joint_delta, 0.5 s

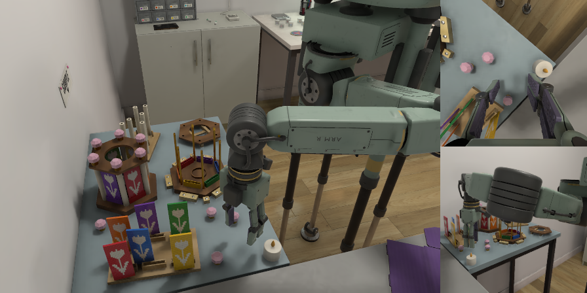R joints -76 103 84 122 77 88 123, 619 94 69, 0 0 -100, -17 98 0, 54. Torso joints 618. Base. Camera 958 420 617, -53 -61 -59, -76 66 -1

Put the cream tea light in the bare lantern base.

R424489489513498512562500 B500500500
